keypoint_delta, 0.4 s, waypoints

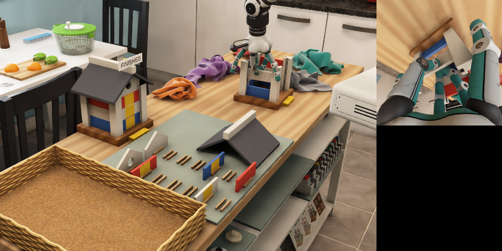R 266 565 1585, 11 98 15, 48 -18 86, 5, tips 0 -10 147, 88 -29 146, 7 9 147, -6 9 147, -89 -29 145. Base. Camera 696, 1 45 89, 100 -1 0

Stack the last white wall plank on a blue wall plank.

R498528498505498509500499500t501504498i500500500m498497498r504495497l500500500 B500500500
